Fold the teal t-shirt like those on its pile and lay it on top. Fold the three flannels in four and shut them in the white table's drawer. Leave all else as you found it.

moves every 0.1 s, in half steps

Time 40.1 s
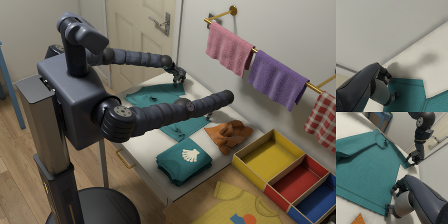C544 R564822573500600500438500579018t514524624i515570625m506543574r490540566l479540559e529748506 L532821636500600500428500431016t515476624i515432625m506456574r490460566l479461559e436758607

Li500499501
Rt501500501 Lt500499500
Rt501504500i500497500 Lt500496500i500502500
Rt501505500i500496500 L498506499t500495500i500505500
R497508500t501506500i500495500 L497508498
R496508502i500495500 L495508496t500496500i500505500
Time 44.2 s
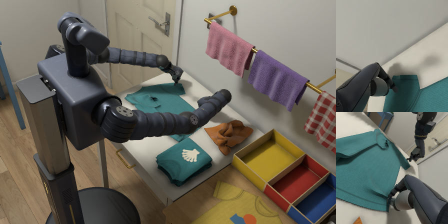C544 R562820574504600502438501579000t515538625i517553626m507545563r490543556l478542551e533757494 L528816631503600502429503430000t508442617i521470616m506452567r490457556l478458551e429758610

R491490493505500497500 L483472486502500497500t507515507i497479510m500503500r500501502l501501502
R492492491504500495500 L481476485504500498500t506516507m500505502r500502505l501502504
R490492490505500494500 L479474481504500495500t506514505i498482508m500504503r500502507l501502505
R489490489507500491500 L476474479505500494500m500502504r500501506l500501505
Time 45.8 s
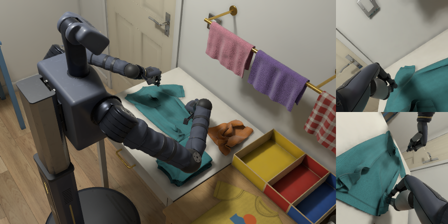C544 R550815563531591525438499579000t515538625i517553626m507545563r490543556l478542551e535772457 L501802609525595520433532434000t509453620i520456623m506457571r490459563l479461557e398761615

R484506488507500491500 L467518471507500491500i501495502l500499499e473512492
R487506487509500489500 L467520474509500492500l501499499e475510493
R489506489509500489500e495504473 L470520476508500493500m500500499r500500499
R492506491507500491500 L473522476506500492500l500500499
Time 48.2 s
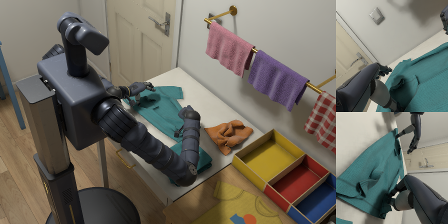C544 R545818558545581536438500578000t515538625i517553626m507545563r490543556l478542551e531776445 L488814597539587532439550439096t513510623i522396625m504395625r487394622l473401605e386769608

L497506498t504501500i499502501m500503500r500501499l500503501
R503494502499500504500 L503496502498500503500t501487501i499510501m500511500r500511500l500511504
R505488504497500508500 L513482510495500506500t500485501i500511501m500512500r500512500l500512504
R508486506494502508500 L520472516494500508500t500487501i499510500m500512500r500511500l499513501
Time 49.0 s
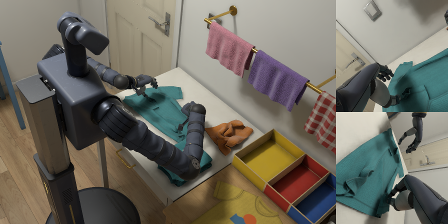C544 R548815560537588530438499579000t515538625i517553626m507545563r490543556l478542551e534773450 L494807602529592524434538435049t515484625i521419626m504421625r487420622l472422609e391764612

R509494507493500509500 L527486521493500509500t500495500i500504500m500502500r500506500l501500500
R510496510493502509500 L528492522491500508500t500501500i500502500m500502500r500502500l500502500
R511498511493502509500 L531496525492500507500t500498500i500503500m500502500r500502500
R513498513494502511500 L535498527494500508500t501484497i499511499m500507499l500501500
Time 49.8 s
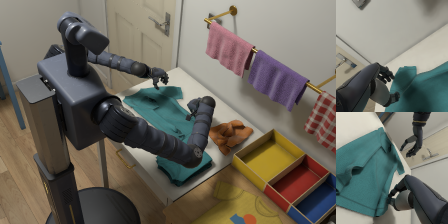C544 R553814565524595519441498581000t515538625i517553626m507545563r490543556l478542551e536769462 L508806613517598514430521432037t515479624i521427625m504427625r487426622l472424609e404760615

R516498515493502509500 L539498531494500508500
R517498514493502509500 L536498528494500508500
R514498514494502511500 L535498527494500508500
R513500513495504509500 L531500525495500506500
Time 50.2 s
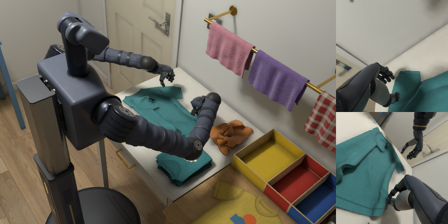C544 R556814568516598514443498582000t515538625i517553626m507545563r490543556l478542551e537767469 L516805619511599509429514431037t515479624i521427625m504427625r487426622l472424609e413758615

R511502511494504508500 L530502524495500506500
R513504510495502506500 L528506522495500506500
R514506511495502506500 L527508521496500505500
R513508510495502506500 L526510518496500505500
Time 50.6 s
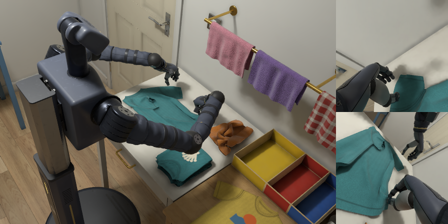C544 R559815570511599510444498583000t514538625i517553626m507545563r490543556l478542551e536765476 L522807624506600505428508431037t515479624i521427625m504427625r487426622l472424609e420757614

R513508510495502506500 L525512520496500505500e532492495
R513512510495502506500 L525516517496500505500
R513512510495502506500 L523518516496500505500
R510512510495502506500 L522518515496500505500
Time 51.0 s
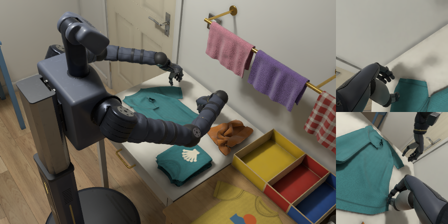C544 R561818572506600506445499584000t514538625i517553626m506545563r490543556l478542551e535763483 L527811628502600502428503431037t515479624i521427625m504427625r487426622l472424609e427756612

R510514510495502503500 L520518513496500505500
R508508506496500502500 L513512510498498503500
R502504501499500502500 L505504504
L500500500500500500500
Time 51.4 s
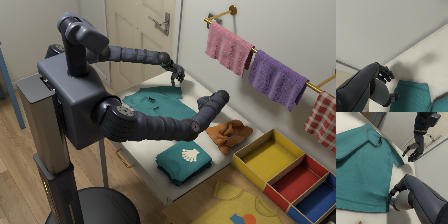C544 R562820573504600503446499584000t514538625i517553626m507545563r490543556l478542551e534760488 L529813629500600500429500430037t515479624i521427625m504427625r487426622l472424609e431756610

hold
hold
hold
hold
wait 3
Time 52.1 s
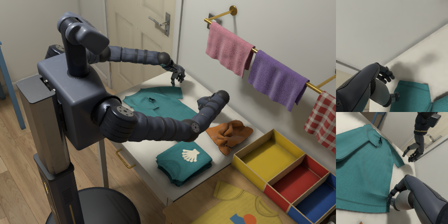C544 R562820573504600504446499584000t514538625i517553626m507545563r490543556l478542551e534761488 L529813629500600500428500430037t515479624i521427625m504427625r487426622l472424609e431756610

hold
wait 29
L498510493500504500500
L497520485500506500500
L496524482500508500500
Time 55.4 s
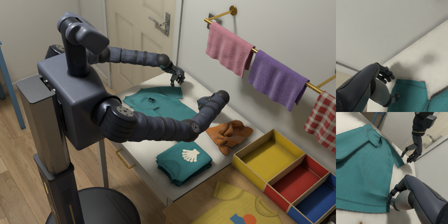C544 R562820573504600504446499584000t514538625i517553626m507545563r490543556l478542551e534761488 L529815628500600500427500432037t515479624i521427625m504427625r487426622l472424609e430758610

L496522482500508500500
L497522485500508500500
L497522485500508500500
L497514490
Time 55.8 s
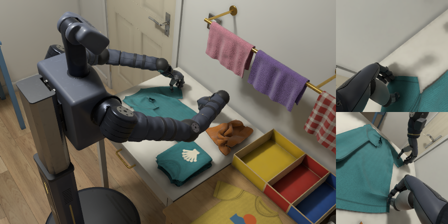C544 R562820573504600504446499584000t514538625i517552626m507545563r490543556l478542551e534761488 L528821624500600500422500437037t515479624i521427625m504427625r487426622l472424609e429760609

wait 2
L500500500
L500502500
L500504500
L500504500
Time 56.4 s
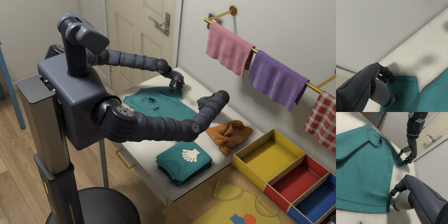C544 R562820573504600504446499584000t514538625i517552626m507545563r490543556l478542551e534761488 L528821624500600500422500437037t515479624i521427625m504427625r487426622l472424609e429760609

hold
L500504500
hold
L498506499
hold
R502500501
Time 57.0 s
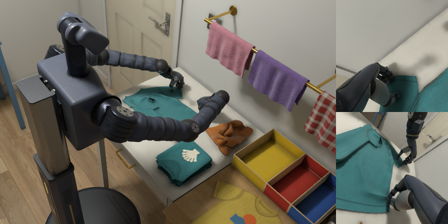C544 R562820573505600504446499584000t514538625i517552626m507545563r490543556l478542551e534761488 L528821624500600500422500437037t515479624i521427625m504427625r487426622l472424609e429761609

L500508500
hold
Lm500499501
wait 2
Lm500500501r500501500l500501500
Lt500495500i500504500m500505500r500506500l500505500
L498506499
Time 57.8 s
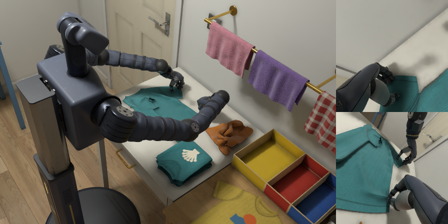C544 R562820573505600504446499584000t514538625i517552626m507545563r490543556l478542551e534760488 L528821624500600500422500437035t515479624i521428625m504429625r487428622l472426609e429761609

Li500504500m500505500r500506500l500505500
Lt500496500i500504500m500505500r500506500l500505500
Lt500496500i500504500m500505500r500506500l500505500
R500500500 Lt500496500i500504500m500505500r500506500l500505500
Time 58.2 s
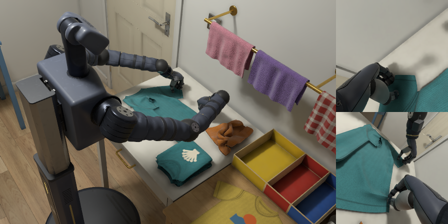C544 R562820573504600504446499584000t514538625i517552626m507545563r490543556l478542551e534760488 L528821624500600500422500437023t515473624i521434625m504436625r487437622l472434609e429761609

Lt500496500i500504500m500505500r500506500l500505500
Lt500495500i500504500m500505500r500506500l500505500
Lt500495500i500504500m500505500r500506500l500505500
Lt500495500i500504500m500505500r500506500l500505500
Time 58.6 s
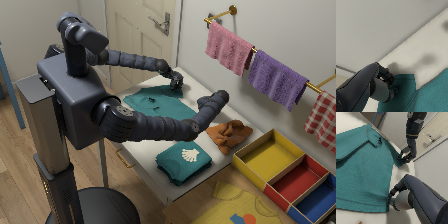C544 R562820573504600504446499584000t514538625i517552626m507545563r490543556l478542551e534761488 L528821624500600500422500437013t514469624i521438625m504443625r487445622l472440609e429761609

Lt500495500i500504500m500505500r500506499l500505500
Lt501495500i500504500m500505500r500506499l501505500
Lt501494500i500504500m500505500r500505500l501505500
Lt501494500i500504500m500505500l500505500
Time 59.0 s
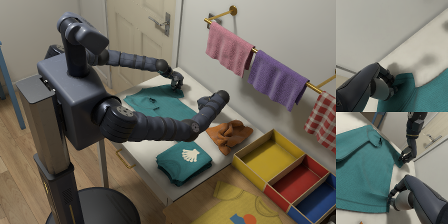C544 R562820573504600504446499584000t514538625i517552626m507545563r490543556l478542551e534761488 L528821624500600500422500437003t515464625i521443625m504449625r487452622l473447609e429761609

L500504500t500494500i500505500m500505500l500505500
L500506500t500492499i500505500
Lt500494499i500505500m500504499
L497506500t501496499i500506499m500502499
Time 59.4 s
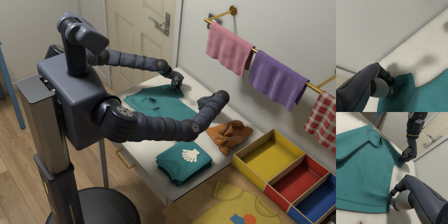C544 R562820573505600504446499584000t514538625i517552626m507545563r490543556l478542551e534761488 L529821624500600500422500437000t514463626i521447626m503450626r487453622l472451609e429760609

Lt501494499
Lt502478492i499510496m501507497
Lt504464484i498517492m501510495
Lt506456476i498522489m502513493
hold
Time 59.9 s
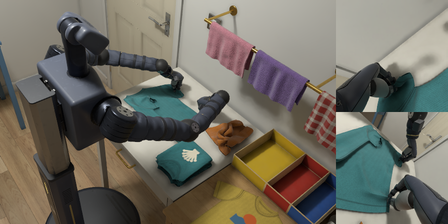C544 R562820573504600504446499584000t514538625i517552626m507545563r490543556l478542551e534761488 L528821624500600500422500437000t515461625i523448626m502452626r487453622l472451609e429761609

hold
hold
L499506502
hold
L499508502t506458476
hold
hold
Li497523489
hold
L499506502
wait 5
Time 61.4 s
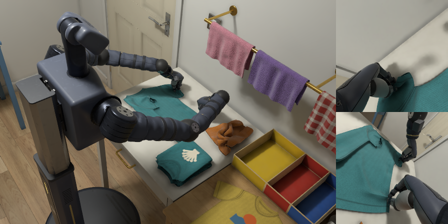C544 R562820573505600504446499584000t514538625i517552626m507545563r490543556l478542551e534761488 L528821624500600500422500437000t514461625i522448626m502452626r487453622l472451609e429761609

L501498506
L500494510
L500492513
L499488512
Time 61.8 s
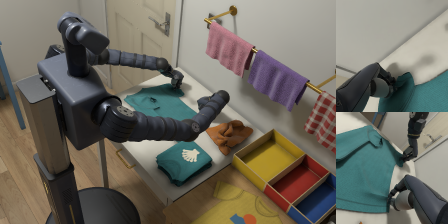C544 R562820573504600504446499584000t514538625i517552626m507545563r490543556l478542551e534761488 L528820626500600500422500437000t514461625i522448626m502452626r487453622l472451609e429760609

L499484512
L500486510
L499492507
hold
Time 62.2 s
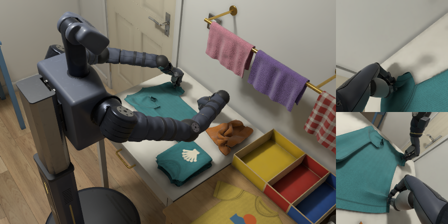C544 R562820573504600504446499584000t514538625i517552626m507545563r490543556l478542551e534761488 L528818628500600500422500437000t514461625i522448626m502452626r487453622l472451609e429759610

hold
hold
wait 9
R498496499 L498486496502500497500
R497494498501498498500 L495474493504500495500
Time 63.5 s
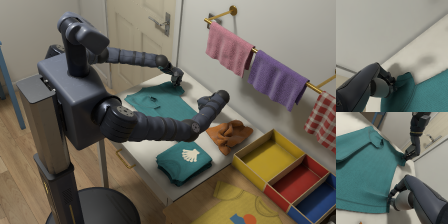C544 R562819573505600504446499584000t514538625i517552626m507545563r490543556l478542551e534761488 L528816627501600501422502437000t514461625i522448626m502452626r487453622l472451609e428759610

R495492496502498497500 L489470491504500495500
R495492496 L487472487504500495500
R495492493501498498500 L486474486504500495500
R494492495501498498500 L485476483504500495500
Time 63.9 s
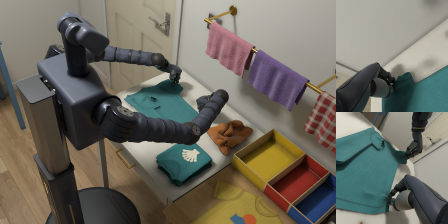C544 R561817572506600505444499583000t514538625i517552626m507545563r490543556l478542551e535762485 L525810625505600504423506437000t514461625i522448626m502452626r487453622l472451609e424758612

R492492494502498497500 L482478484502500497500
R493492492502498497500 L481480482504500495500
R492490491504498495500 L476480481505500494500
R489488491506498492500 L475482477506502492500
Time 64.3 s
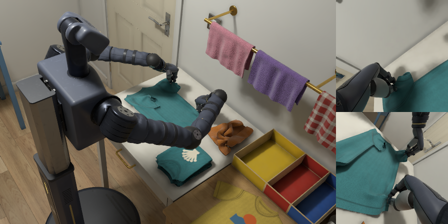C544 R559815571510599508443499582000t514538625i517552626m507545563r490543556l478542551e536763480 L521805621509599508423512437000t514461625i522448626m502452626r487453622l472451609e418758614

R486488489507498491500 L470482474506500492500e465498508
R486488486507498491500 L466484468506500492500e463498509
R484488485506498492500 L463484466507500491500
R482488484506498492500 L462488467507500491500
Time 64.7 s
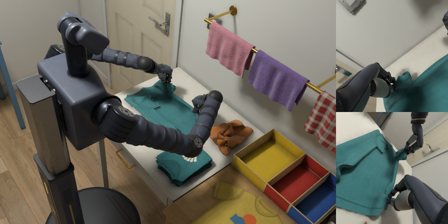C544 R556813568517598513442499581000t514538625i517552626m507545563r490543556l478542551e537766472 L514802614516598513424521438000t514461625i522448626m502452626r487453622l472451609e410758615

R482492484507498491500 L464490469506500492500
R484496485507498491500 L465494470506500492500
R486498486507498491500 L468500472506500492500
R486500486507498491500 L470506474506500492500
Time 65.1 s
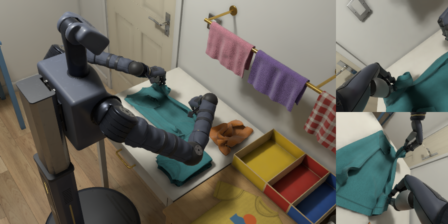C544 R553812565524595519441499580000t514538625i517552626m507545563r490543556l478542551e537768464 L507801608522596518426529439000t514461625i522448626m502451626r487453622l472451609e403761615

R484502488507498491500 L470510474506500492500
R484502488509498489500 L473514473506500492500e475508496
R483504486509498489500 L473516476506500492500
R486504486509500489500 L473518476508500493500
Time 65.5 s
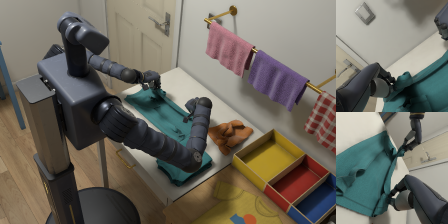C544 R551812563530592524440499580000t514538625i517552626m507545563r490543556l478542551e536770457 L502803603528594522428535441000t514461625i522448626m502451626r487453622l472451609e397763614

R487504487509500489500 L475520477508500493500
R487504487509498489500 L476520479506500492500t506458477
R486508489507498491500 L478520480505500494500
R489510489507500491500 L479520481504500495500
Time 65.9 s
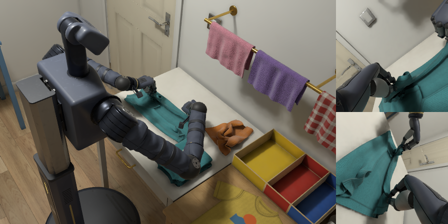C544 R548813561537588530439498579000t514538625i517552626m507545563r490543556l478542551e534772451 L497807599532591526430542443000t514460625i522447626m502451626r487453622l472451609e392766611

R490510490507500491500 L480522484504500495500
R489512491507500491500 L481524485504500495500
R489516491507500491500 L483526486504500495500
R489516491507500491500 L486524486504500495500
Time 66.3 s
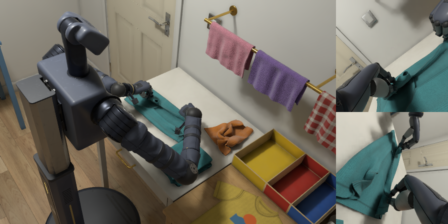C544 R546816559544583536439498579000t514538625i517552626m507545563r490543556l478542551e532775446 L492813595536589529431546444000t514460625i522447626m502451626r487453622l472451609e389769608

R492510494505500494500 L492516491t506458477
hold
hold
hold
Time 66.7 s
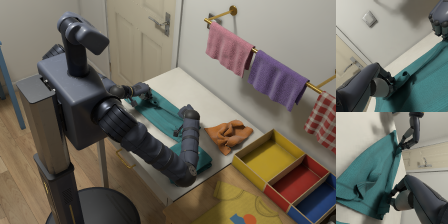C544 R545817558545581537439498579000t514538625i517552626m507545563r490543556l478542551e531776444 L492814595537588530432547444000t514460625i522447626m502451626r487453622l472451609e388771607

hold
hold
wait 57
R500502497 L497504500496500505500
R497504495499500502500 L497508500491500511500
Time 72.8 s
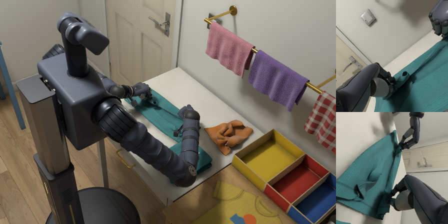C544 R545817558545581537439498579000t514538625i517552626m507545563r490543556l478542551e531776444 L491815595534590528431544443000t514460625i522447626m502451626r487453622l472451609e388770608

R495506493499500504500 L498510499490500513500
R495506493 L498510499490500513500e511490509
R495506493499502502500 L498510499490500513500e510490510
R495504496499502502500 L497510500490500513500e509492507
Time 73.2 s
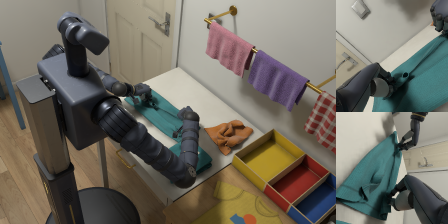C544 R544819556544583536440498580000t514538625i517552626m507545563r490543556l478542551e530776443 L491818594526594521427533441000t514460625i522447626m502451626r487453622l472451609e390769609

R497502498499500502500 L498506499
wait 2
R500500500
hold
Rt506541478i508462476 L500500500499500502500
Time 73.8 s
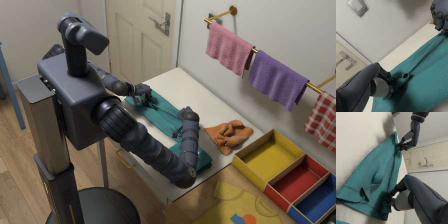C544 R543819556543583535439498580000t514538625i517552626m507545563r490543556l478542551e530776443 L490818594524595520426531440000t514460625i522447626m502451626r487453622l472451609e390768610

R500500500498500503500t504530485i505472485m500500502r500499502l500499501 L500500500496500505500t504469485i497516493m503507495r500496500l499497500
R500502500495500506500t502507496i501496496m500499507r500497504l501498505 L500500500494500508500t502491495i498501497m501495498r500493499l499489501
R498504499494500508500t500490499i498514500m500499507r500498508l500499506 L500502500493500509500t501508499i500491499m501489499r500482502l499487500
R498504499494500508500t500487500i498515500m500500506r500499505l501499507 L498502499491500508500t500511500i502489500m500488500r500487500l500489500
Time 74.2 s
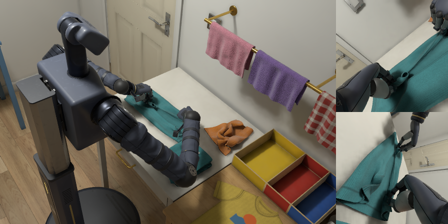C544 R543819556540585533439498580000t515538624i517556625m507544569r490540561l478540555e531776444 L490818594519597516425525439001t515460624i520443625m503445625r487444622l471441610e392768610

R497502498495500506500t500485501i498515500m500501504 L498500499493500509500t500513500i501492499m501489500l501494499
R497500498495500506500t500494500i499506500m500500502r500500502 L497498498493500509500t500506500i500498499m501495500l501496500
R495500496494500508500i500501500m500500502 L495500496494500508500t500501500i500501500m500499500
R497500495494500508500t500501500r500500502 L494502495496500505500
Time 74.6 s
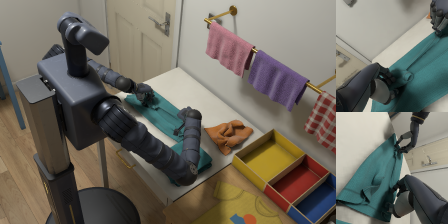C544 R542820555536589529440498580016t515525624i515569625m507544573r490540565l479539559e532775446 L489819593513599510423516438020t515471624i521436625m504436625r487436621l472434609e393766611

R493500492494500508500i500499500 L491502493496500505500m500501500
R490500490494500508500t501504500i501497500 L487502490496500505500t500499500
R487500490495500506500t501508499i501493499m500499498r500500498l500500498 L486500489496500505500
R486500489495500506500t501509498i501491498m500500497r500500497 L484500488496500505500
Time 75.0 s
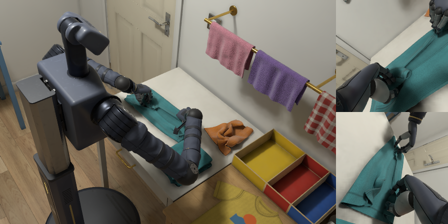C544 R540820553531592525440498580010t515529624i516565625m507544573r490540565l479539559e532774445 L487819591510599508423512437018t515470624i521436626m504436625r487436621l472434609e392766611

R487500487494500508500t500497500i499502500m500500501r500500501l500500501 L484500488496500505500
R487500487492500507500 L484502488496500505500
R489498489494500508500 L486500489496500505500
R489498491494500508500 L486498489496500505500
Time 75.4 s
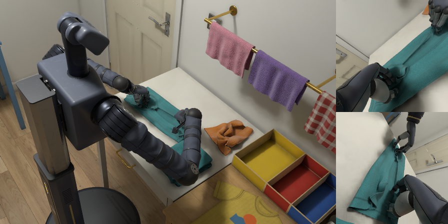C544 R537820550526594521440499580013t515527624i515566625m507544574r490540566l478539560e532774445 L483819588506600505423508437018t515469624i521436626m504436625r487436621l472434609e391766611

R492490491493504509500 L487490490496500505500
R493478492493510512500 L489480491496500505500e501486508
R495460493494512513500 L489464494496500505500e503480512
R495446493493512515500 L488450496496500505500e502478514
